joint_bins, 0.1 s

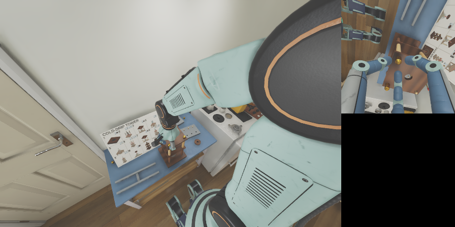R joints -3 -3 133 0 40 15, 295 17 281, -1 1 -100, 98 -20 -1, 29, tips 0 -23 146, 19 12 147, -20 11 147. Torso joints 197. Base. Camera 44 167 811, 58 -37 -73, -54 -84 0

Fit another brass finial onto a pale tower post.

130 127 126 128 131 126 51 128 128 128 128 128 128 129 128 128 128 128 128 128
